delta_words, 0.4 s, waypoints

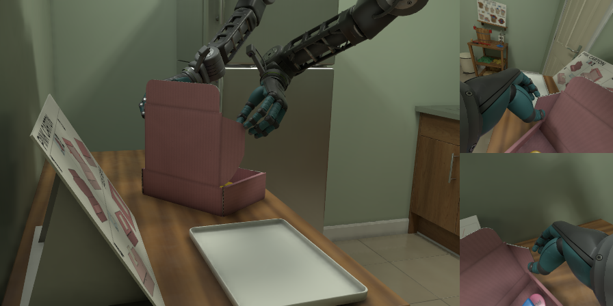R -178 175 1177, -11 67 -73, -99 -1 14, 28, tips 15 24 125, 21 65 124, 4 70 126, -13 70 122. L 36 168 1005, -63 69 -36, -46 3 89, 32, tips 15 -23 124, 21 -69 125, 4 -70 125, -12 -71 121. Base. Camera 365, 0 23 97, 100 -2 0

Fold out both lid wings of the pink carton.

R right 26 down 19 away 32 tipaway 3 ccw 15 tipleft 7 open 2t500500500i500504501m500500500r500500500 L left 20 up 20 away 27 tipnear 8 cw 10 tipright 10 open 1t500500500i500499500m500501500r500500500 B500500500
